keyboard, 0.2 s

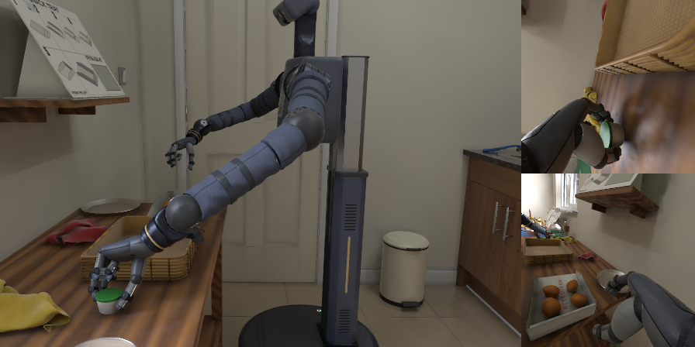R -303 294 1619, 7 86 -51, -77 -27 -57, 61, tips 15 9 125, 23 84 125, 6 84 125, -10 40 66, -21 39 59. L -288 403 756, -30 85 -44, 88 7 -46, 40, tips 16 -17 124, 23 -71 125, 7 -72 125, -10 -40 62, -21 -39 56. Base. Camera 430, 0 20 98, 100 -1 0

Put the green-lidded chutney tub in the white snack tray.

R> x1 L> d1 r24 w2 x15 thumb 0 -1 0 ring 0 0 -2
